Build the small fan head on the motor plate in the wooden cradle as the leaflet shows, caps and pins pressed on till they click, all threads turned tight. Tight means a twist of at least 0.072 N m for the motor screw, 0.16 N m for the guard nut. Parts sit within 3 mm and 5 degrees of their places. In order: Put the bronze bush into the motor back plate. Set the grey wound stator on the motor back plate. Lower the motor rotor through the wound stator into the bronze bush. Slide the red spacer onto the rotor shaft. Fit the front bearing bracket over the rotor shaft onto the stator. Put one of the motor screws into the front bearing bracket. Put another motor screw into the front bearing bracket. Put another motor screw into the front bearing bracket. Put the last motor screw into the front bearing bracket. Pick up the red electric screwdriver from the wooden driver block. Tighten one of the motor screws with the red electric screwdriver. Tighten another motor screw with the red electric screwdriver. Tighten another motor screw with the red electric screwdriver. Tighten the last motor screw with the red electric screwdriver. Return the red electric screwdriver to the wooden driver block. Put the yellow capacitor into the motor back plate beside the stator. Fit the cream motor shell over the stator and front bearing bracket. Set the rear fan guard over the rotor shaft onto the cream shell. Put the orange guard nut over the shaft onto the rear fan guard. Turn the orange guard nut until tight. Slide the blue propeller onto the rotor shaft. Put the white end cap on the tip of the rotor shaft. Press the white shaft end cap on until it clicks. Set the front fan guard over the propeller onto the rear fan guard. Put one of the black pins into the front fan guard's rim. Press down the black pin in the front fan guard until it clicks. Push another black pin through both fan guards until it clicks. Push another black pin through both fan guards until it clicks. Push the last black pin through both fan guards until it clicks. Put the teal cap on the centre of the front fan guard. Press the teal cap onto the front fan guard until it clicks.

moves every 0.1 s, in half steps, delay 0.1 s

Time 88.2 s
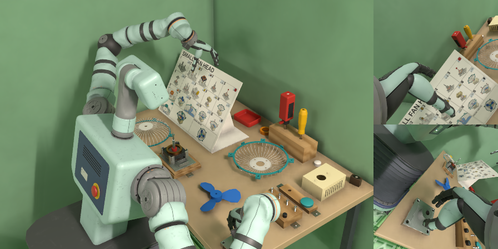C533 R530739467500600500462500592041t513513605i520566606m505567605e502734400 L512677621500600500408500461080t513510603i518411604m503410605e421655630

hold
R498496499
hold
R498500499
R496512499
R496524499
R496526501
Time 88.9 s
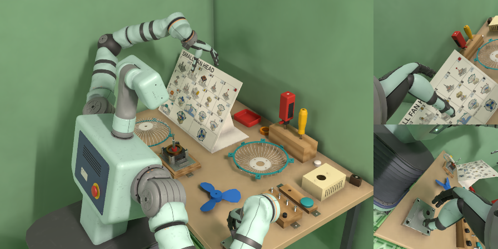C533 R530742468500600500462500592041t513513605i520566606m505567605e500736401 L512677621500600500408500461080t513510603i518411604m503410605e421655630

R496520501498498499500
R498508499
R498500499
hold
Rt500503500i500497500m500497500
Rt500508500i500491500m500491500
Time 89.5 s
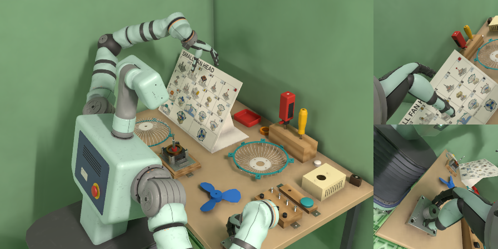C533 R529746468500600499461501592041t513513605i520566606m505567605e499738401 L512677621500600500408500461080t513510603i518411604m503410605e421655630

Rt500512500i500487500m500488500
Rt500509500i500491500m500491500
Rt500505499i500497499m500497499
Rt500510497i499496498m500497498
Rt501516495i499493498m500494497
Ri499493498
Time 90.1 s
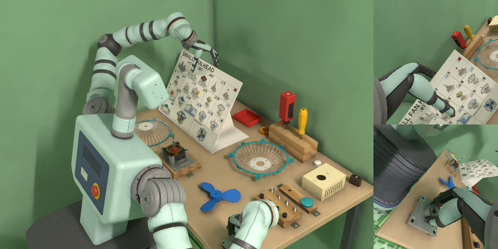C533 R529746468500600499461501592022t513522604i520556605m505558605e499738401 L512677621500600500408500461080t513510603i518411604m503410605e421655630

Rt501516496i499491498m500491497
Rt501516495
Ri498491497
Rt502517495
Rm500491497
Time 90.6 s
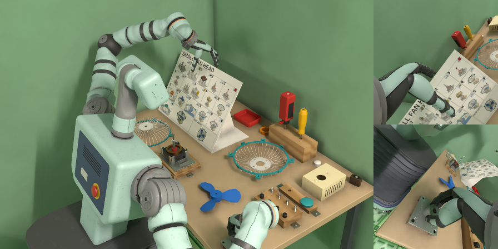C533 R529746468500600499461501592021t513523604i520556605m505557605e499738401 L512676621500600500408500461080t513510603i518411604m503410605e421655630

Ri499491498
hold
R499494502
R500478506
R503462518e539482503
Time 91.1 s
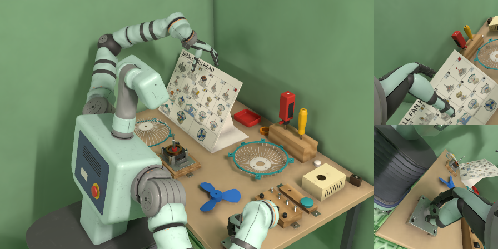C533 R530745468500600499461501592021t513522604i520556605m506557605e501737401 L512676621500600500408500461080t513510603i518411604m503410605e421655630

R513460541
R521464569
R527464591502502501500
R529460607e615474569
R525460614e611472585
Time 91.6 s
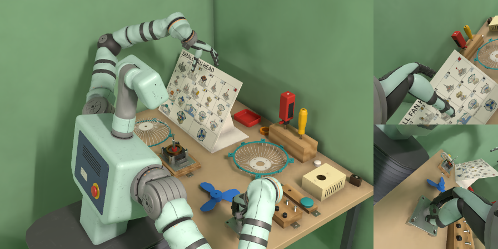C533 R534736483500600499461501592021t513522604i520556605m506557605e519731408 L512677621500600500408500461080t513510603i518411604m503410605e421655630

R518460616e601470595
R507460617502502499500e588472603
R498462620e577480614
R488462619e562482621
R476464618504502499500e549484623
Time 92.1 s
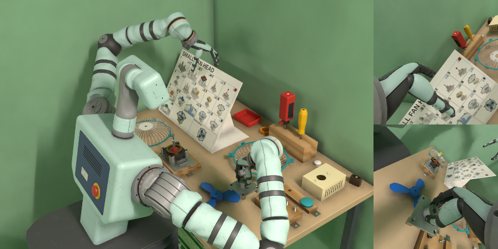C533 R538726518499600498462502592021t513522604i520556605m506557605e550720441 L512676621500600500408500461080t513510603i518411604m503410605e421655630

R460462613e536482625
R447462609502502499500e525478626
R435462602e514474621
R426464595e503472618
R416464588504502499500e494470613
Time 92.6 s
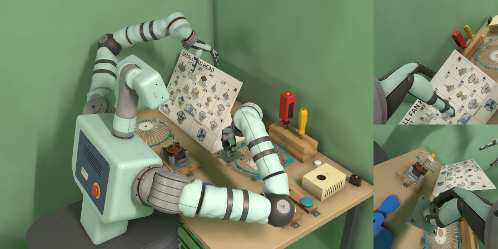C533 R526717548500600498463502593021t513522604i520556605m506557605e556712474 L512677622500600500408500461080t513510603i518411604m503410605e421655630

R405466581e486466611
R400468571e477466606
R394472563502500501500e468466601
R390478555e460468594
R388488548e454474586
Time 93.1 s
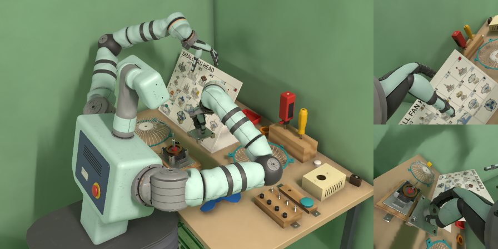C533 R500709568501600498464502593021t513522604i520556605m506557605e549700503 L512677622500600500408500461080t513510603i518411604m503410605e421655630

R406498537e456488571
R428508525502502501500
R456522514
R477530506
R490520499
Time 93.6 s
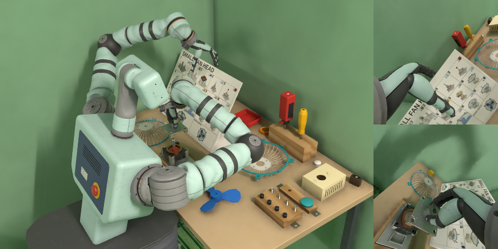C533 R480713577501600498465502594021t513522604i520556605m506557605e541700515 L512677622500600500408500461080t513510603i518411604m503410605e421655630

R497504497
hold
hold
hold
hold
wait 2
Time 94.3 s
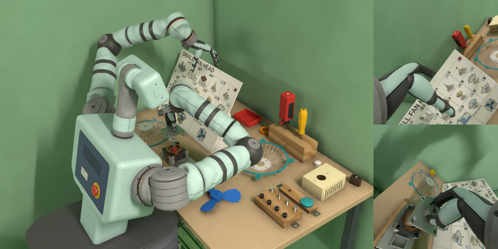C533 R480715577500600499465501594021t513522604i520556605m506557605e541701515 L512677622501600500408500461080t513510603i518411604m503410605e421655630

hold
R499496496
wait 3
R501500496501498502500
R502504494503498503500
hold
R499500496
R499502498
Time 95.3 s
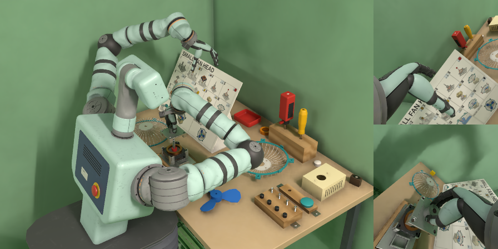C533 R480716576499600500464499593021t513522604i520556605m506557605e542703514 L512677622500600500408500461080t513510603i518411604m503410605e421655630

R499502498
R499504498
R499506496
R499506496
R501508498
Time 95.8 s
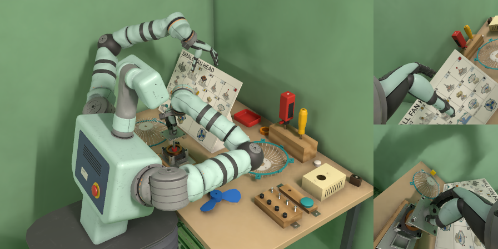C533 R480718576499600500464499593021t513522604i520556605m506557605e542705513 L512677622501600500408500461080t513510603i518411604m503410605e421655630

R499508498
R499508498
R499506498
R499506498e497520497
R499508498e497522497
